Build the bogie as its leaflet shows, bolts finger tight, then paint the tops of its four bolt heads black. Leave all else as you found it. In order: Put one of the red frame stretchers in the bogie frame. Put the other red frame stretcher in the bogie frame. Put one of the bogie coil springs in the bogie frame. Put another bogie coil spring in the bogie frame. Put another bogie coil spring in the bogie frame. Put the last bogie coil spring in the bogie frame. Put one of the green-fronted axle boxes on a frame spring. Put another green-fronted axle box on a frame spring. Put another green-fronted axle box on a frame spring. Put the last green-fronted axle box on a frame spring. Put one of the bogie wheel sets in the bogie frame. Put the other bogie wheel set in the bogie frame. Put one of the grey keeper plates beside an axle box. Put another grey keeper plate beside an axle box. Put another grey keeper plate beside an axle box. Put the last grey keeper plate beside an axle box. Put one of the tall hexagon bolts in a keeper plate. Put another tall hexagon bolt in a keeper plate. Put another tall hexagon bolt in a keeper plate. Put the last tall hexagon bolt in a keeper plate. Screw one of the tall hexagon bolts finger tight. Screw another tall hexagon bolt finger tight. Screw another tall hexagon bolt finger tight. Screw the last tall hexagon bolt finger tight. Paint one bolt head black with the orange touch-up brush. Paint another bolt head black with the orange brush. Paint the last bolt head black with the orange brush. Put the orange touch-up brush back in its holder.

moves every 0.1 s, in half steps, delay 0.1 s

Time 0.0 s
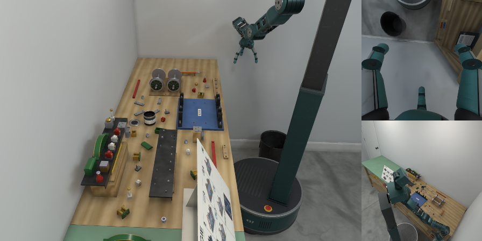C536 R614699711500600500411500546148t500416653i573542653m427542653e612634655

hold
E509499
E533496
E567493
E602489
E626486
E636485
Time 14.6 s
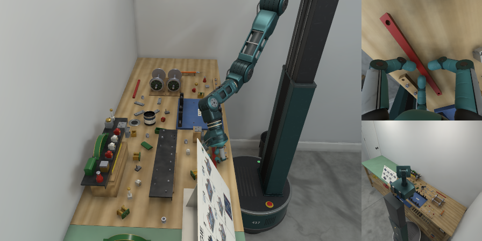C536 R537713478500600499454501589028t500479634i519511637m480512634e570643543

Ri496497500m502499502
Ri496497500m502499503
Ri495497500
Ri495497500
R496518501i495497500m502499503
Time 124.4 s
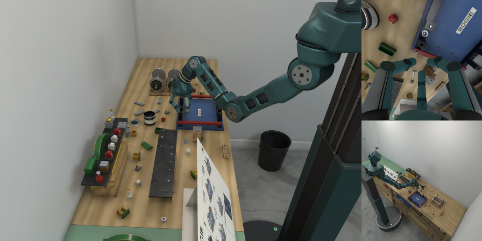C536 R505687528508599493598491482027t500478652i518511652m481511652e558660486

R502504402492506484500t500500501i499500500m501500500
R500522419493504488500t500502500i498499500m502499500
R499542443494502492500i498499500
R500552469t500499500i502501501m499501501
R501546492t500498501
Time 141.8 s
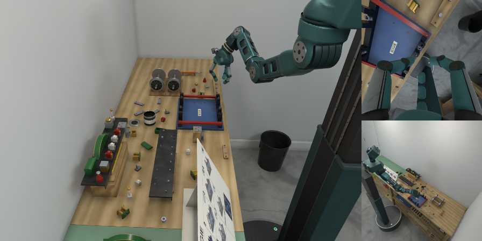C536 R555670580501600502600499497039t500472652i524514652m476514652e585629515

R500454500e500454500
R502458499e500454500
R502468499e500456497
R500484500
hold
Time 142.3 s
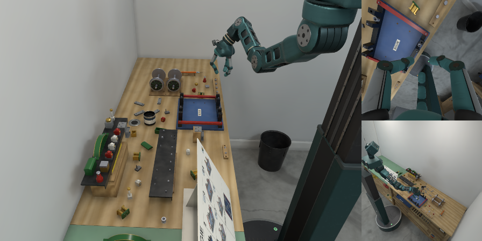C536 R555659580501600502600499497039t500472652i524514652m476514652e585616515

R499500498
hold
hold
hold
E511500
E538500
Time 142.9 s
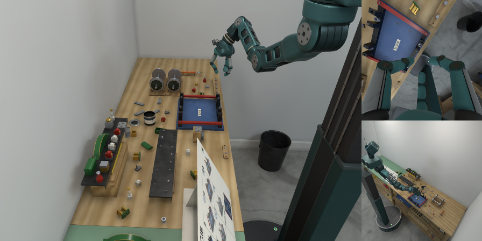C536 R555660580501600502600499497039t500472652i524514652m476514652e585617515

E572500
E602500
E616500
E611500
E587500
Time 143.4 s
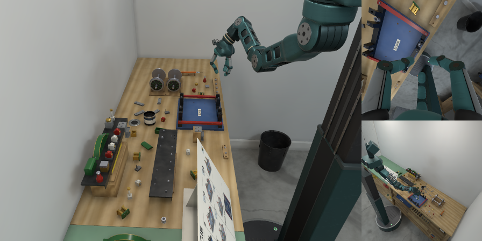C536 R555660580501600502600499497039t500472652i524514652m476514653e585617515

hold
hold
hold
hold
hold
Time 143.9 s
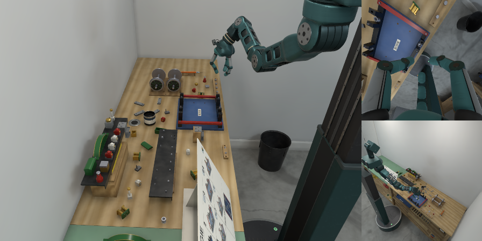C536 R555659580501600502600499497039t500472652i524514652m476514652e585617515

hold
hold
R493502480500498500500t500504500i496498500m504498500
R484506455500494500500t500505500
R470512421500488498500t500505500i496497500m504497500
R459514398502482498500t500503499i496498498m504498498
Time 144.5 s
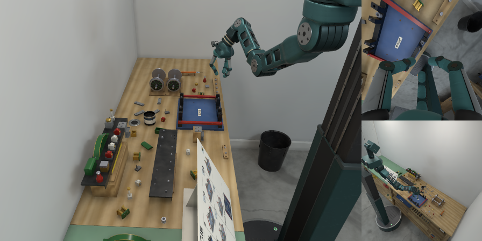C536 R553660574501600502600499499031t500476652i521512652m479512653e584620512

R455516386502480498500t500501500i498499500m502499500
R457516384500478498500t500502499i497498499m503498499
R457518386500476498500t500502499i497498499m503498499
R455518388500476498500t500500501i501500501m499500501
R441518397500474498500i502501501
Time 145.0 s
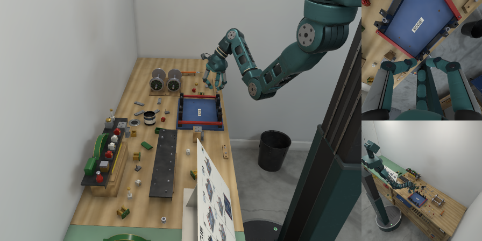C536 R542664546502600504598497518023t500480651i517510651m483510651e580636494

R428518407500470498500m498501501
R416518416500468498500
R412518418500466498500
R414516416500466496500
R418516410500466498500
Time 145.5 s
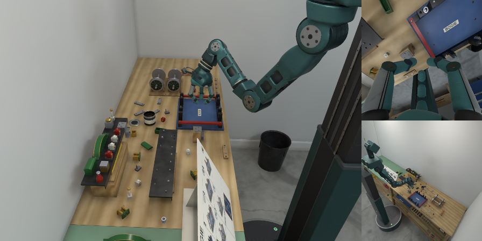C536 R522669522503600506589494544027t500479653i519511652m481511652e573641481

R424514405500468498500
R430514401500468498500
R435514397500468498500
R441514393500466498500
R447514390500466498500
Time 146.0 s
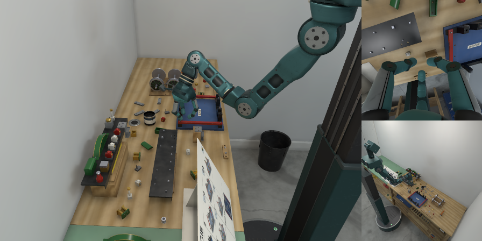C536 R503673495504600508571491570027t500479653i519511652m481511652e563641470

R453514388498466496500
R461512386498468496500
R469512383498468498500
R475514381500466498500
R481514379500466496500
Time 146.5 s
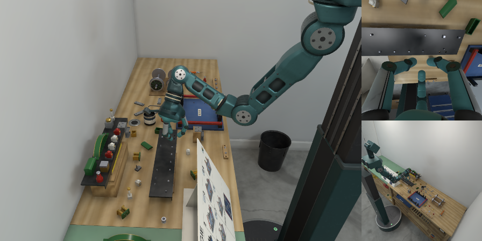C536 R493676468505599509549490586027t500479653i519511652m481511652e558641461

R489514378500466496500
R495514380498468496500
R503516380498468496500
R507516380498468496500
R513518379500466496500
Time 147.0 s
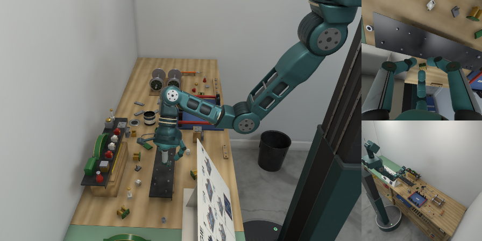C536 R491680437506599511522488597027t500479653i519511652m481511652e555640449

R511518381500468496500
R493518382500470496500
R471520387498474496500
R459536394498478496500
R462552408498482496500
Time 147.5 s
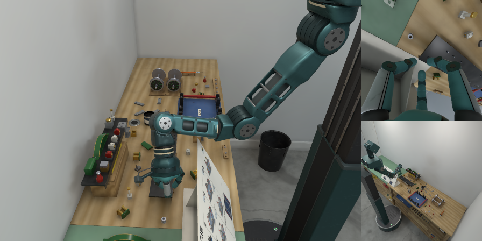C536 R488687405507599513493488599027t500479653i519511652m481511652e546633432

R475558437500488498500
R487550471
R496532494498498502500
hold
hold
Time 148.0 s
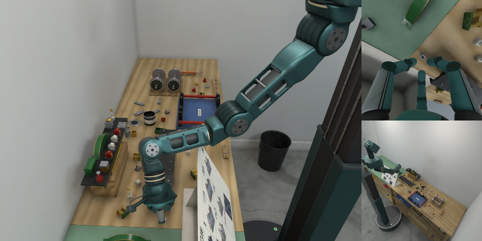C536 R485697396507599513487488598027t500479653i519511652m481511652e540626427

hold
hold
hold
R500518504498510496500
R500534510494520494500
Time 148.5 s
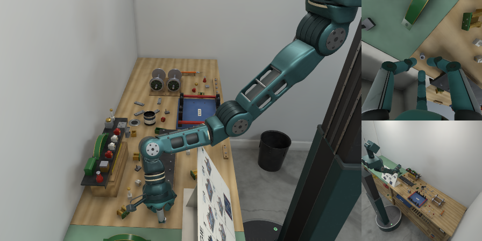C536 R485698396508599512489488599027t500479653i519511652m481511652e540626427

R501544516492526492500
R501542514492524494500
R502540510496516496500
R504536504
R502526500
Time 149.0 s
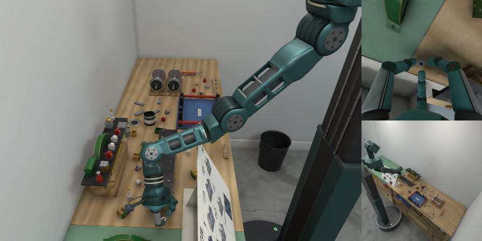C536 R486707399514599506505493600027t500479653i519511652m481511652e537624430

R502516500
R500508500
hold
Rt500499500
Rt500503500i498499500m502499500
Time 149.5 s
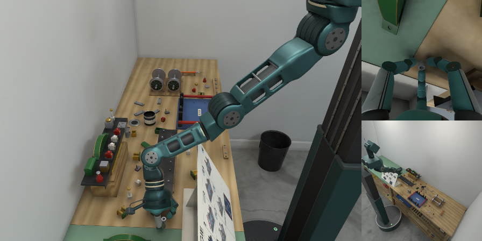C536 R486710399514599506505493600026t500479653i519511652m481511652e534620429

Rt500505500i496498500m504498500
Rt500505500m504498500
Rt500505500i496498500m504497500
Rt500505500i496498500m504497500
Rt500505500i496498500m504497500
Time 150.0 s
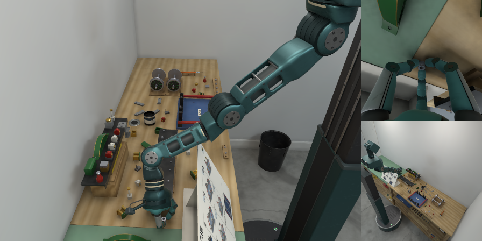C536 R486710399514599506505493600015t500486653i514508652m486508653e534620429

Ri496498500m502499500
Rt500502499i498499499m503498498
Rt500503498i496498498m505497497
hold
hold
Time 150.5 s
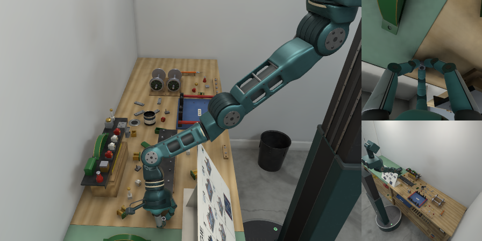C536 R486710399514599506505493600012t500487653i513507653m487508653e534620429

hold
R500494500
R498488500
R498482498
R496476498
R494454496
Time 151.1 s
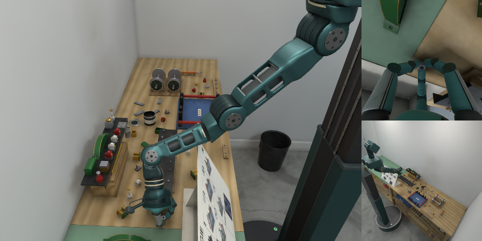C536 R485708399514599506505493600012t500487653i513507653m487508653e536622429

R492430498
R496418506500502500500
R507424524500506500500
R525436557500510500500
R538450586498516500500
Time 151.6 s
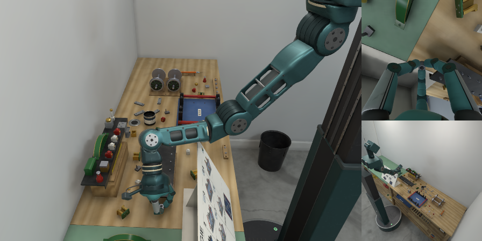C536 R485692400513599506506494600012t500487653i513507653m487508653e542629432

R543472604498522500500
R537488612500526502500
R515498615500528502500
R495502616500530502500
R485502619500532500500
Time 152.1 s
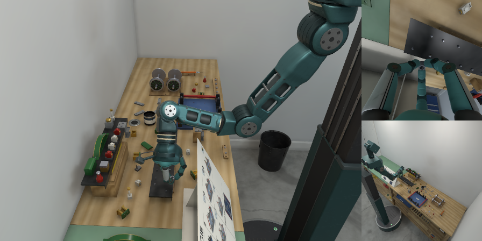C536 R493685428512599501528496596012t500487653i513507653m487508653e555641447

R489502621502532500500
R497500620502532500500
R505500620502532502500
R511498620500534502500
R517500617500532502500
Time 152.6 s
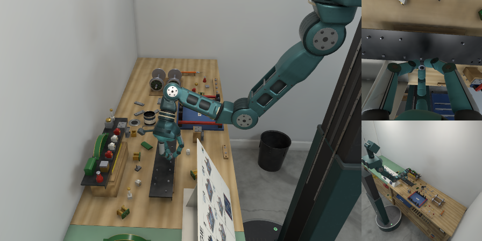C536 R492686456511599498551496586012t500487653i513507653m487508653e557641457

R525500617502532500500
R531502615502532500500i497498498m503497499
R539500612502532500500
R545500610500532500500
R551500608500532498500
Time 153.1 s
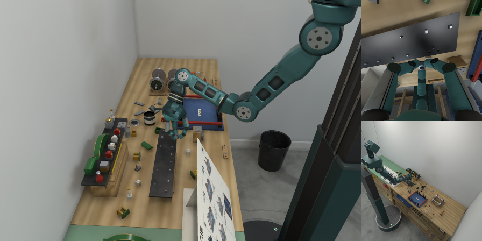C536 R498686486510599495574496567012t500487653i513507652m487508653e562641468

R557500606502532498500
R563500601502532498500
R566500597500532500500
R574500593500532498500
R578498589500532498500
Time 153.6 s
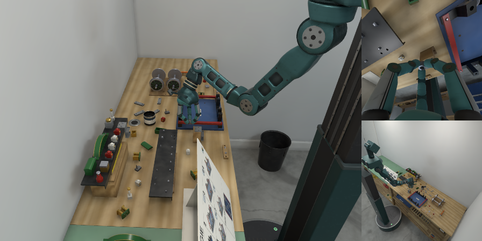C536 R513686512508599492590496544012t500487653i513507652m487508653e569641478

R584498584500532498500
R588500580500532498500m504497498
R591500574500532498500
R593498572500532498500
R587498576500530496500
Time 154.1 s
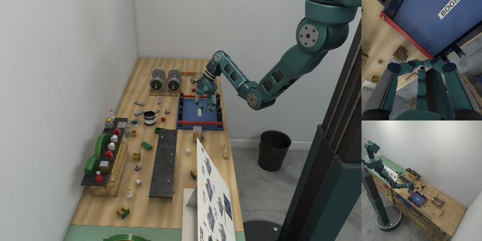C536 R535686533507599489599495516012t500487653i513507652m487508653e579641485

R576502579498528496500
R549512564498520498500
R526520541500510498500
R507518518
hold
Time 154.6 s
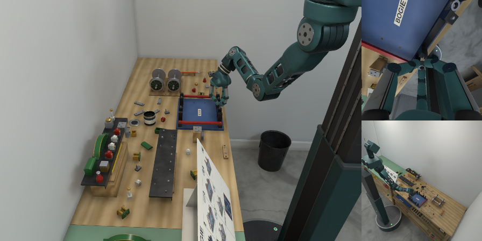C536 R552688550506599486600493496012t500487653i513507652m487508653e584636494

hold
hold
R498504500500500502500m504496497
R496508500498500502500t500504498m504496497
R498514500m504496497
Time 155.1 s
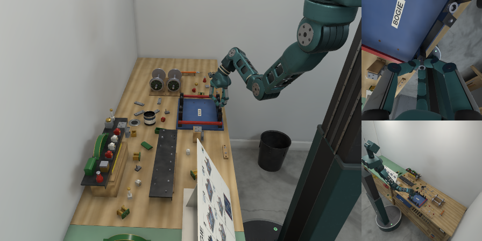C536 R551689550506599486600494496012t500487653i513507652m487507653e584636494

R498516500m504496498
R500516500
R500512500t500502499m503497499
Rt500501500i499499500m501499500
Rt500499500i501500500m500500499
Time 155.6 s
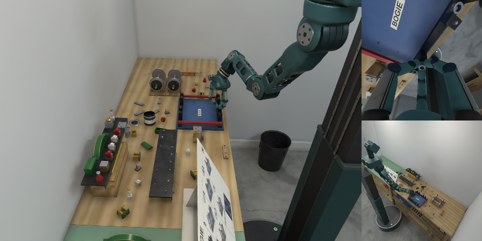C536 R551693550506599485600494496012t500487653i513507652m487508653e584636495

Rt500499500i501501500m499501499
Rt500498500i502501500
Rt500497500i503501500m498501500
Rt500493500i505503500m495503500
Rt500489500i509505500m491505500
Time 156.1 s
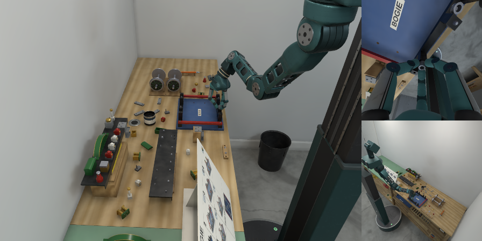C536 R551693550505599485600494496018t500484653i515509652m485509652e584636495

Rt500488500i510506500m490506500
Ri507504500
hold
hold
hold
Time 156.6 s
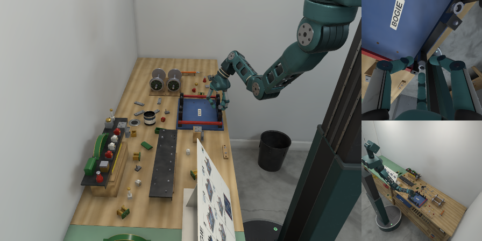C536 R551693550505599485600494496042t500470653i525515652m474515652e584636495

R506498498508502504500
R512498495516502507500
R518498493520502507500
R516498495520500507500
R510498496
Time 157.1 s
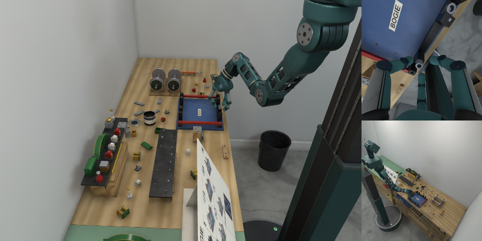C536 R554692550501600498600499495043t500470653i525515652m474515652e588642487

R504500498504500502500
R500500502
Rt500504500i498499500m502499500
Rt500506500i496498500m504498500
Rt500506500i496498500
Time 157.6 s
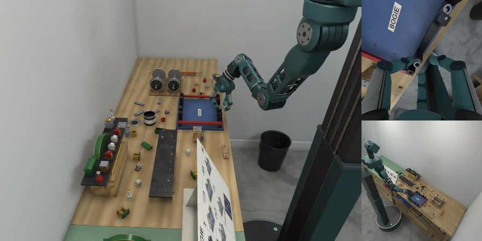C536 R554692550500600500600500495038t500474653i524514652m476514652e588642485

Rt500506500i496498500m504498500
Rt500503500i496497500m504498500
Rt500500499i496498500m504498500
R500500500t500500499i496497500m504498500
Ri496497500m504498500
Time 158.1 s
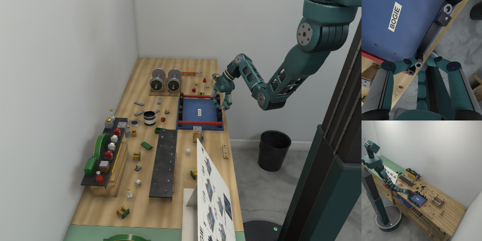C536 R554692550500600500600500495028t500476653i518510653m481511652e588642485

Ri496497500m504498500
Ri495497500m504498500
Ri495497500m504498500
Ri495497500m504498500
Ri495497500m504498500
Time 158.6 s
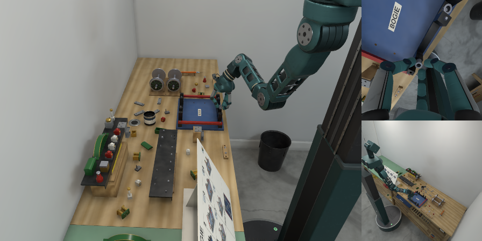C536 R554692550500600500600500495018t500477653i511507653m487508653e588642485

Ri495497500m504497500
Ri495497500m504497500
Ri495497500m505497500
Ri499499499m505497500
Rm505497500
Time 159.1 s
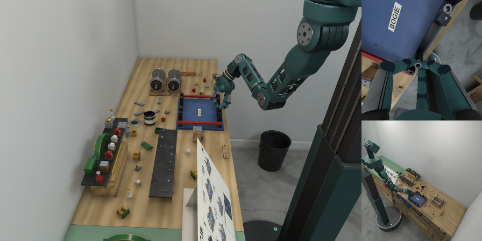C536 R554692550500600500600500495011t500476653i506504654m492505653e588642485

Rt500504499i494497497m504498497
Rm504498496
Rt500505498i493496497m504498496
hold
hold
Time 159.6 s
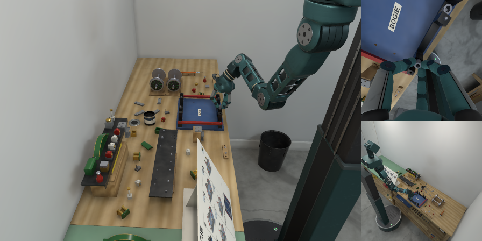C536 R554692550500600500600500495009t500477652i506503653m492505652e588642485

Rt500504499
hold
hold
R500494500
R500488500
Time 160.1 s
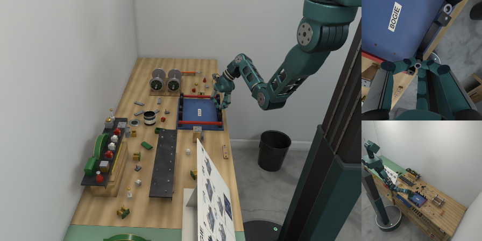C536 R554692550500600500600500495009t500477653i506503653m492505652e588642485

R500484500
R500486496
R499492478
R496496464
R497500468
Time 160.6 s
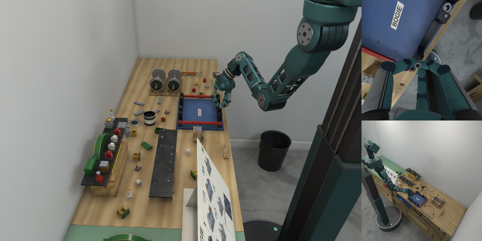C536 R554689546500600500600500494009t500477653i506503653m492505652e589644483

hold
hold
hold
hold
hold
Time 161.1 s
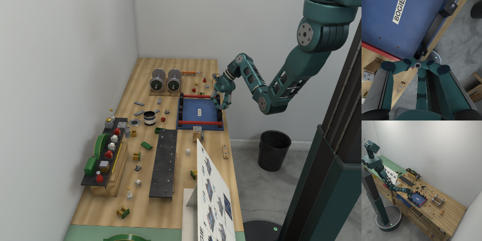C536 R554689544500600500600500495009t500477653i506503653m492505652e589644481

hold
R500500500
R500500502
hold
hold
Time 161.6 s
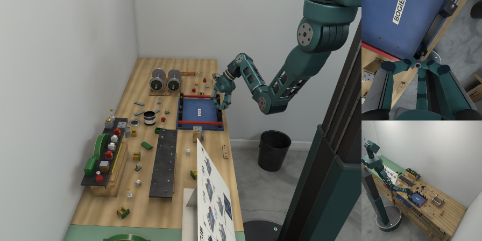C536 R554689545500600500600500495009t500477653i506503653m492505652e589644481

hold
R502504500500504498500
R504512502500506498500
R504524502
R502534502
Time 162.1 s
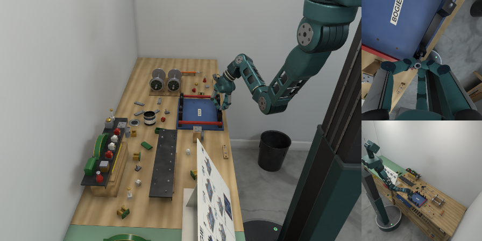C536 R554692545501600500600499492009t500477653i506503653m492505652e589644481

R500538500
R500536500
R498528498
R494518498
R494510500
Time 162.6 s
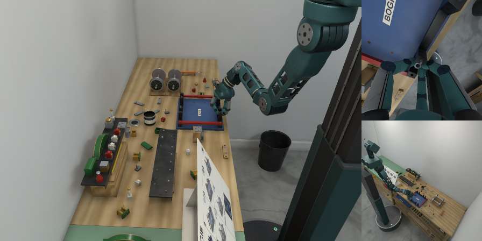C536 R554699545501600500600499492009t500477653i506503653m492505652e589645480

R498508500
R498510502
R498512502
R498512502
R498510500
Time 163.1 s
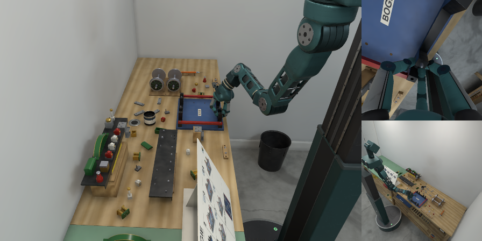C536 R554702545501600500600499492009t500477653i505503653m492505652e589645480

hold
hold
hold
Rt500502499i497498498m502499499
Rt500499500i499500500m501500500
Ri501501500m499500500
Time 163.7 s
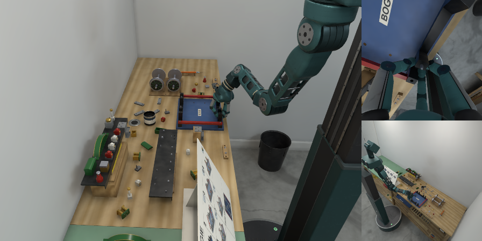C536 R554703545501600500600499492009t500477653i505503653m492505652e589645480

Rt500499500i502501500m498501500
Rt500498500i502501500
Rt500497500i503502500m497502500
Rt500492500i513507500m487507500
R498500502t500492499i522513499m482510499
